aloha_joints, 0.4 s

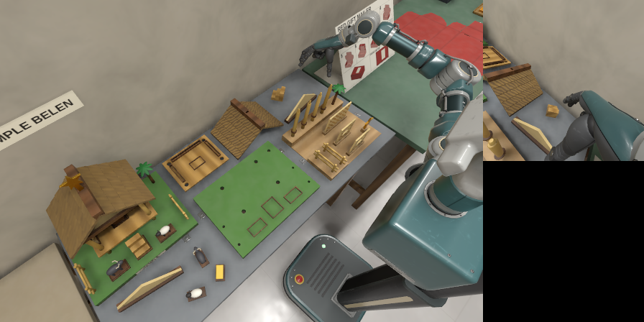R joints 69 76 -57 87 99 -63 0, 568 -388 199, 0 25 -97, 98 19 5, 96, tips 15 -12 123, 23 106 124, 6 106 125, -10 40 66, -21 39 59. Torso joints 640. Base. Camera 205 407 897, 36 -36 -86, -74 -68 -2
[1.212, 1.335, -0.995, 1.518, 1.721, -1.100, -0.001, 1.00, 0.015, -0.012, 0.123, 0.023, 0.106, 0.124, 0.006, 0.106, 0.125, -0.010, 0.040, 0.066, -0.021, 0.039, 0.059, 0.640, 0.000, 0.000, 0.000]

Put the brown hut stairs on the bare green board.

[1.528, 1.086, -1.317, 1.236, 1.745, -1.136, -0.232, 1.00, 0.015, -0.012, 0.123, 0.023, 0.106, 0.124, 0.005, 0.106, 0.125, -0.010, 0.040, 0.066, -0.021, 0.039, 0.059, 0.637, 0.000, 0.000, 0.000]
